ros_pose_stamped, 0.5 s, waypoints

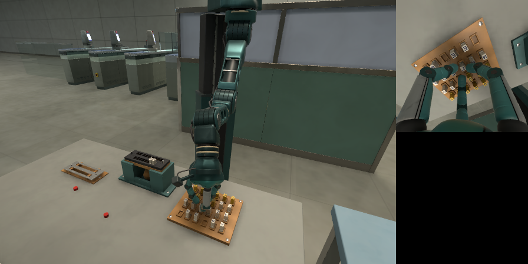R 539 -332 51, -5 -5 -100, -97 24 4, 19, tips 0 -18 152, 16 9 152, -15 9 153. Base. Camera 938 -493 486, -85 30 -43, 33 94 2
pose: {position: {x: 0.5387, y: -0.3317, z: 0.0505}, orientation: {x: 0.616, y: -0.787, z: 0.002, w: 0.035}}
gripper: {position: 0.0193}
thumb: {thumb_x: 0.0000, thumb_y: -0.0181, thumb_z: 0.1523}
index: {index_x: 0.0158, index_y: 0.0091, index_z: 0.1522}
middle: {middle_x: -0.0152, middle_y: 0.0088, middle_z: 0.1527}
base: {forward: 0.0000, left: 0.0000, turn_left: 0.000}

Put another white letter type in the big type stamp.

pose: {position: {x: 0.5386, y: -0.3316, z: 0.0410}, orientation: {x: 0.616, y: -0.787, z: 0.002, w: 0.031}}
gripper: {position: 0.0183}
thumb: {thumb_x: 0.0000, thumb_y: -0.0182, thumb_z: 0.1523}
index: {index_x: 0.0155, index_y: 0.0088, index_z: 0.1526}
middle: {middle_x: -0.0149, middle_y: 0.0081, middle_z: 0.1527}
base: {forward: 0.0001, left: 0.0000, turn_left: 0.001}
